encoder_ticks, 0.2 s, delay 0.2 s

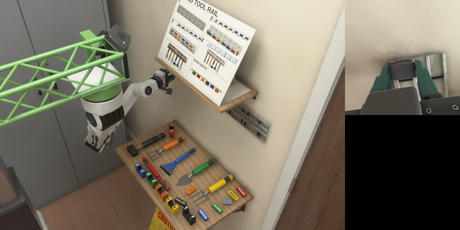R joints -100 28 70 102 -53 -22 -67, 852 323 399, 97 24 0, 0 0 100, 45. Torso joints 594. Base. Camera 54 -841 1375, 41 61 -68, 83 -56 0
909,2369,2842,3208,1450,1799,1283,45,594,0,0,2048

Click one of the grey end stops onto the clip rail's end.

947,2380,2820,3185,1459,1810,1272,35,594,0,0,2048
